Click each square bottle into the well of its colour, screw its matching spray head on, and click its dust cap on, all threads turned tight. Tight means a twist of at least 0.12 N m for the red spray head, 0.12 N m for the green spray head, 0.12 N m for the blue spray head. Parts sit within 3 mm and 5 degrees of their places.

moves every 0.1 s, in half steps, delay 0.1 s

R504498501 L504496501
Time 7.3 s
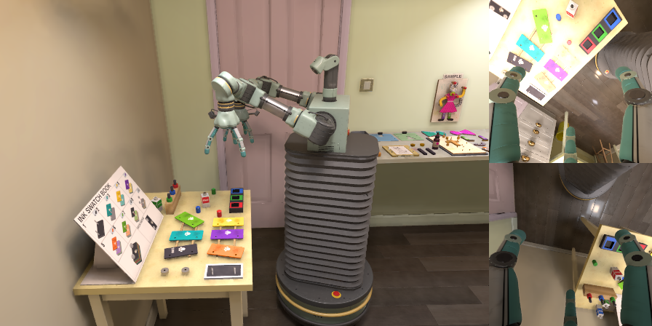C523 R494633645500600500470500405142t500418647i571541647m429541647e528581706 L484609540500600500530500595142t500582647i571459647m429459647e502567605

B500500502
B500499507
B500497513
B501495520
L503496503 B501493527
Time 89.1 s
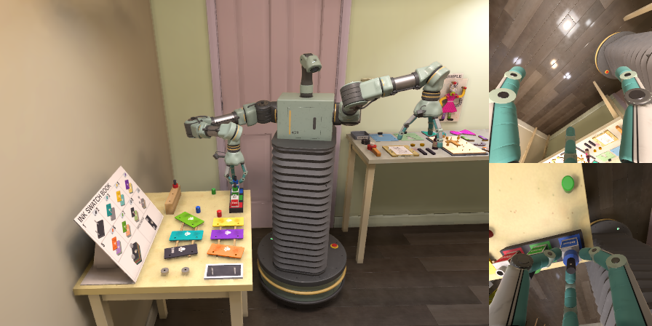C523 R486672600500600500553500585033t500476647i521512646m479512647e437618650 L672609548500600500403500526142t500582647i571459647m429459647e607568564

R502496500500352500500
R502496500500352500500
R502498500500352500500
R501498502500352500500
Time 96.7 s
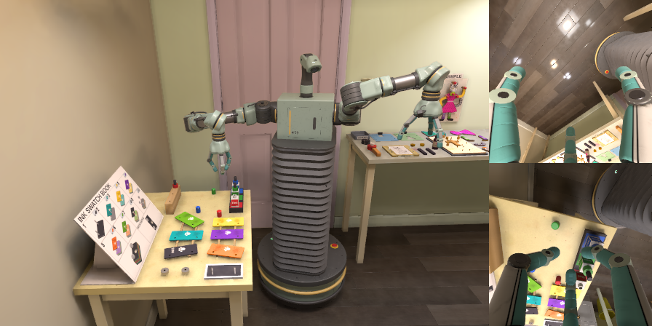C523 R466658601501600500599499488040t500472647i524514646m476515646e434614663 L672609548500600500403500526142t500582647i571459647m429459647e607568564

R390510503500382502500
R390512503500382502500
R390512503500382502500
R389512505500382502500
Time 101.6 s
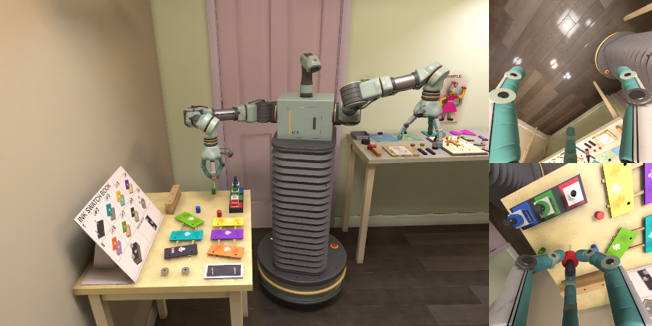C523 R469656576500600500432500427019t500482646i515508646m485508646e440603637 L672609548500600500403500526142t500582647i571459647m429459647e607568564

R600502456498402500500
R579500467498420500500
R548500481500450500500
hold
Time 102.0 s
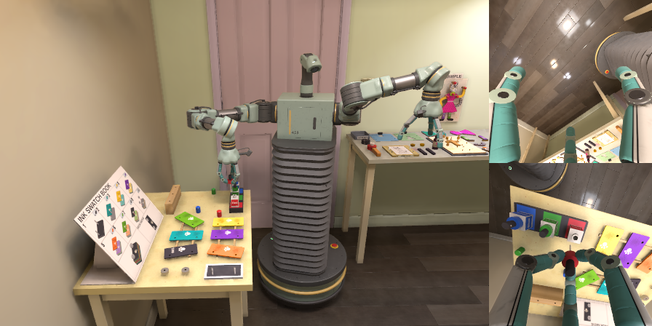C523 R485657568499600500481500402019t500482646i515508646m485508646e446601626 L672609548500600500403500526142t500582647i571459647m429459647e607568564

hold
hold
hold
hold
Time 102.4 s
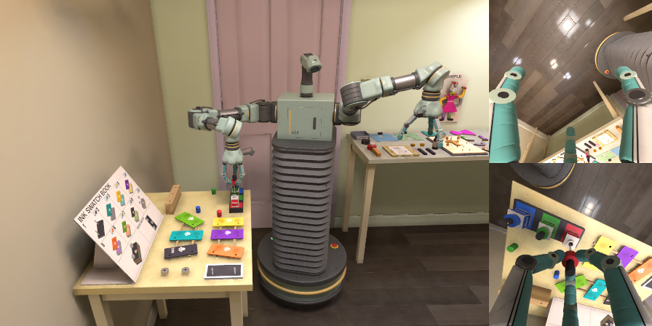C523 R486657567499600500487500401019t500482646i515508646m485508646e446601625 L672609548500600500403500526142t500582647i571459647m429459647e607568564

hold
R500508500i477486484
R499520498
R499542498
R500558500
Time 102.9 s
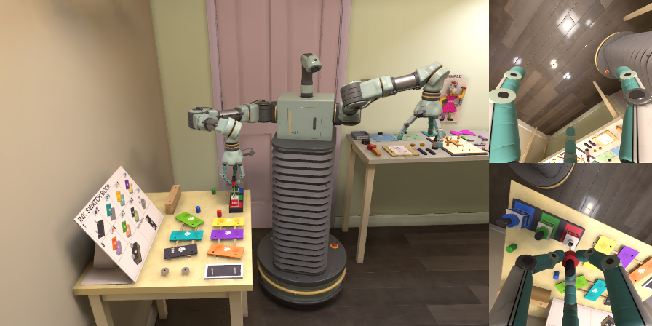C523 R486659567500600500487500401019t500482646i515508646m485508646e446603625 L672609548500600500403500526142t500582647i571459647m429459647e607568564

R501562502
R503554503
R501540502
R501528502
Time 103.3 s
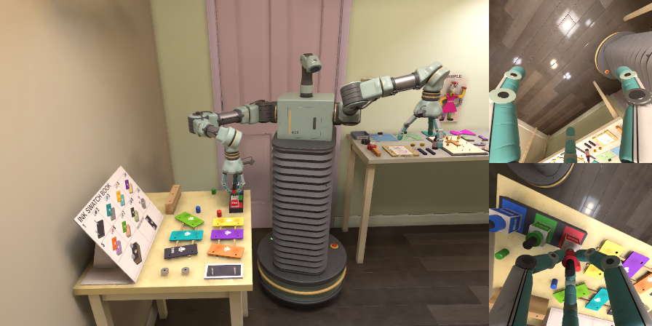C523 R486669567500600500487500401019t500482646i515508646m485508646e446609625 L672609548500600500403500526142t500582647i571459647m429459647e607568564

R501518502
R501510502500508500500
R502504500500546500500
R502502500500592500500
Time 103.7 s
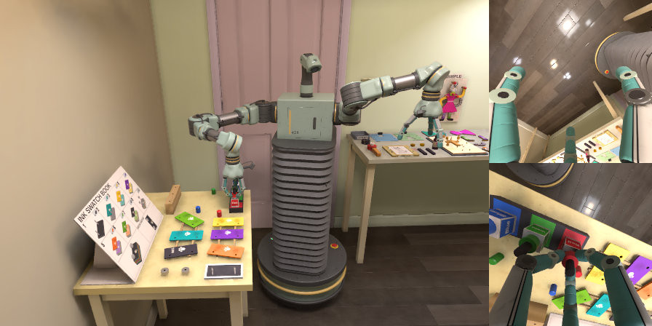C523 R486672567499600500484500401019t500482646i515508646m485508646e446610625 L672609548500600500403500526142t500582647i571459647m429459647e607568564

R500502500500628500500e502534499
R500502502500642500500
R501502502498646500500
R501502502498646500500
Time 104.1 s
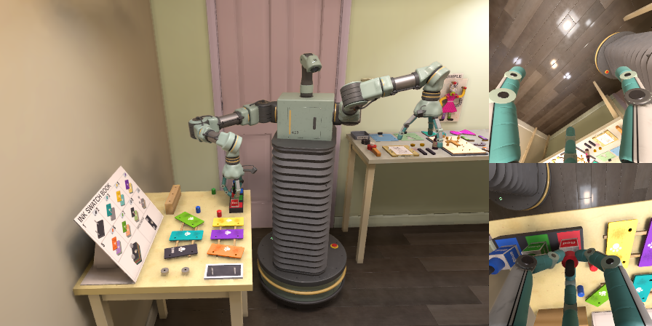C523 R486672567500600500424500436019t500482646i515508646m485508646e446615625 L672609548500600500403500526142t500582647i571459647m429459647e607568564

R501502502500646500500
R502502500500646500500e507540496
R502502500500646500500
R502502500500646500500
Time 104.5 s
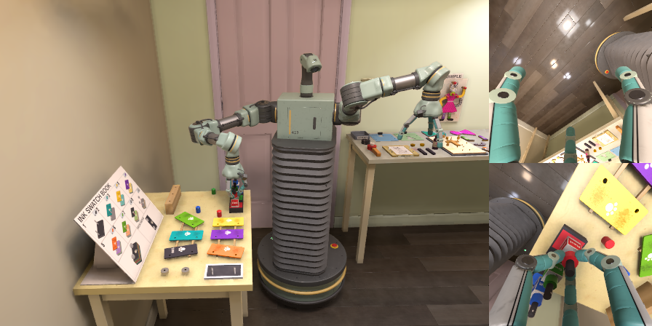C523 R486673567500600500401500516019t500482646i515508646m485509646e447621625 L672609548500600500403500526142t500582647i571459647m429459647e607568564

R502502500500646500500
R502502500500646500500e511542497
R502502500500644500500
R502502500500644500500
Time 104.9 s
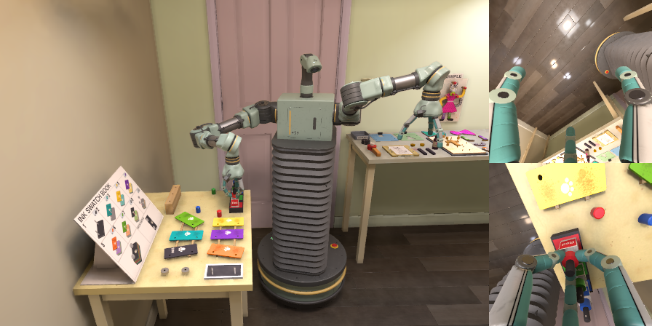C523 R486673567500600500447500585019t500482646i515508646m485509646e448627625 L672609548500600500403500526142t500582647i571459647m429459647e607568564

R502502500500644500500i477487485m523484484
R502502500500642500500
R502502500500640500500e507516496
R502502500500638500500e503504497
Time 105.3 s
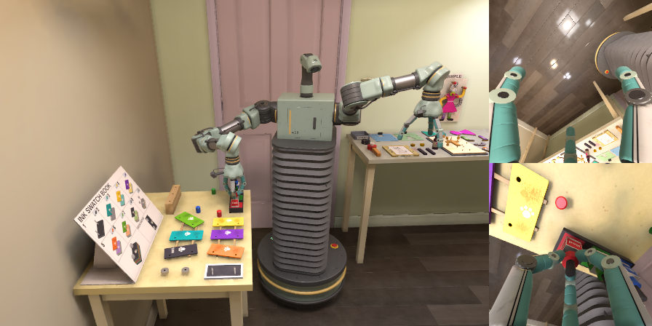C523 R486673567501600500528500596019t500482646i515508646m485508646e450632625 L672609548500600500403500526142t500582647i571459647m429459647e607568564

R502502500500638500500e500498498
R502502500500640500500e503502497
R502502500500640500500e503502497
R502502500502640500500
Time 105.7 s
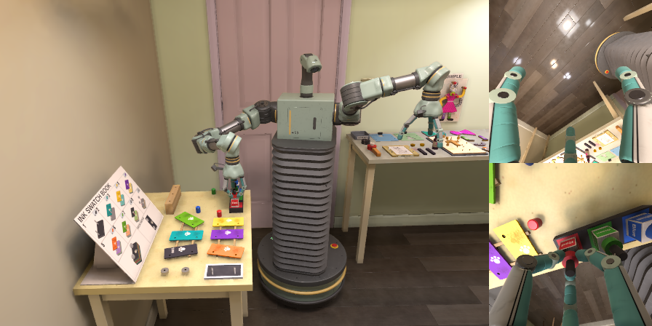C523 R486673567501600499589500546019t500482646i515508646m485508646e449632625 L672609548500600500403500526142t500582647i571459647m429459647e607568564

R502502500502638500500e503502495
R502502500500638500500e503500495
R500502500500638500500e501496496
R500502500500638500500e503500497
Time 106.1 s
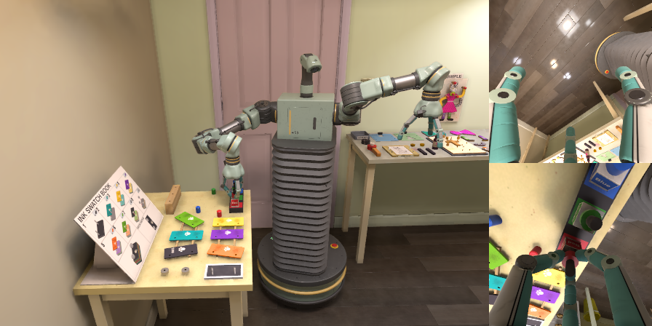C523 R486673567500600499594500467019t500482646i515508646m485508646e450631625 L672609548500600500403500526142t500582647i571459647m429459647e607568564

R500502500500640500500
R502502500500642500500
R502502500500644500500
R500502500500646498500
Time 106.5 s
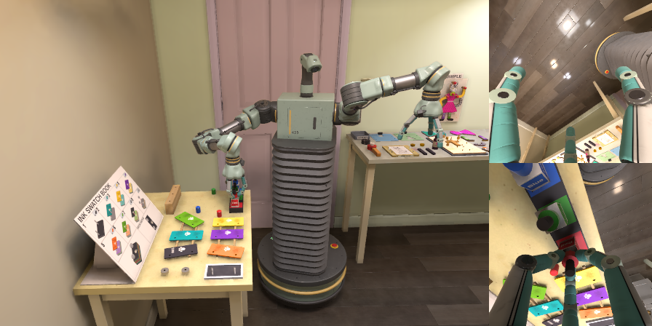C523 R486673567500600499540500408019t500482646i515508646m485508646e451634624 L672609548500600500403500526142t500582647i571459647m429459647e607568564

R498500500500620498500
R500500500500574498500
R500500500
hold
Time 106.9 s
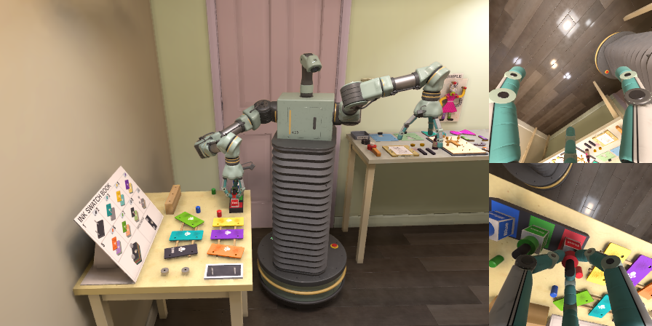C523 R486673567500600500479500402019t500482646i515508646m485508646e452638624 L672609548500600500403500526142t500582647i571459647m429459647e607568564

hold
R500498500t500516492i481490489m519488488
R500496500t500506497i492496496m508495496
R500490500t500499500i501500500m499500500
R500486502500492500500t500498500i502501500m498501500
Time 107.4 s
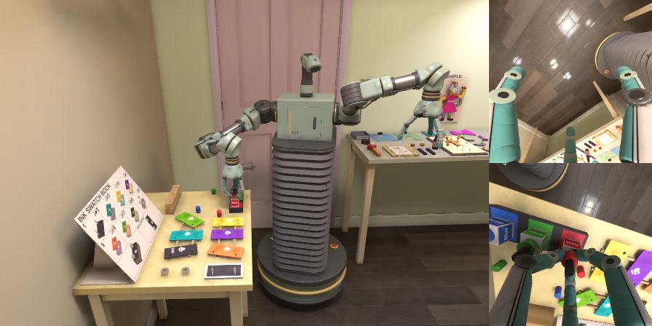C523 R486673567501600500477500403021t500480646i516508646m484508646e452638624 L672609548500600500403500526142t500582647i571459647m429459647e607568564

R500486502500454500500t500498500i502502500m498502500e489462495
R501488502500408500500t500498500i502502500m498502500e479446503
R501492502500376500500
R501496502498362500500
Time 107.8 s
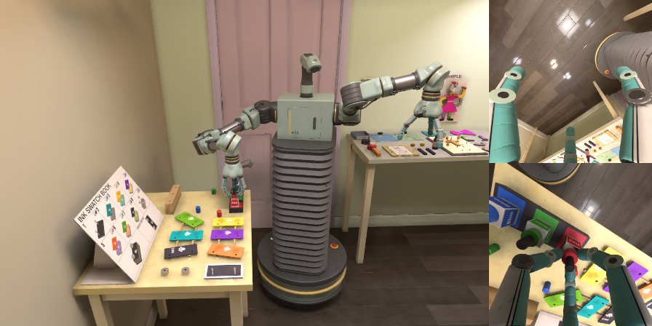C523 R486671567500600500519500402027t500477646i519510646m482510646e450630624 L672609548500600500403500526142t500582647i571459647m429459647e607568564

R501498502498360500500i502501500m498501500
R501498502498358500500i502501500m498502500
R501498502500358500500
R501498502500358500500t500499500i501501500
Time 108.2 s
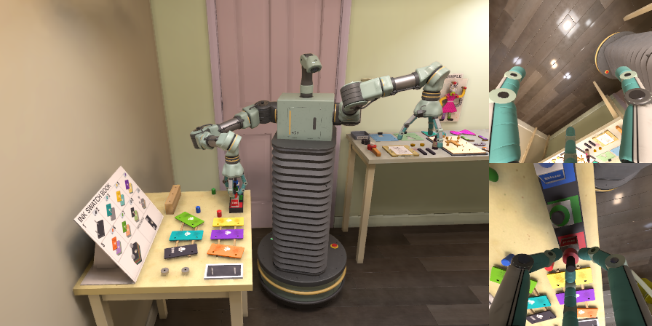C523 R486671567500600500586500449030t500477646i520511646m480511646e448624625 L672609548500600500403500526142t500582647i571459647m429459647e607568564

R501498502500358500500m499501500
R501496502500358500500
R501496502500358500500
R501496502500358500500
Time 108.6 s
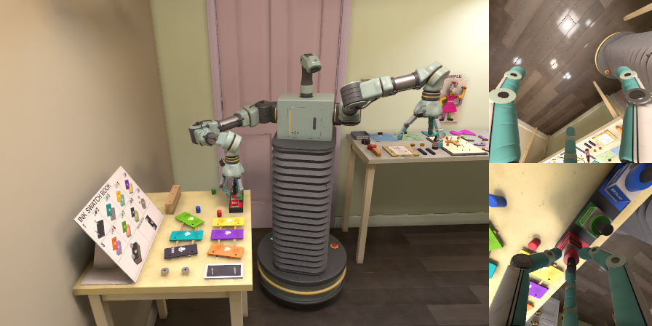C523 R486671567500600500595500530032t500476646i521512646m479512646e447618625 L672609548500600500403500526142t500582647i571459647m429459647e607568564

R500498502498358500500
R500498502499358498500
R501498502500358500500
R501496502500358500500
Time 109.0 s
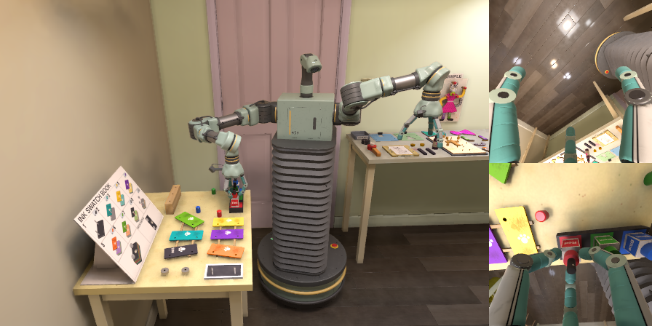C523 R486672567501600500541499591032t500476646i521512646m479512646e446613625 L672609548500600500403500526142t500582647i571459647m429459647e607568564

R501496502498358500500
R501496502498358500500e503486495
R501496502498358500500
R502498500500358500500
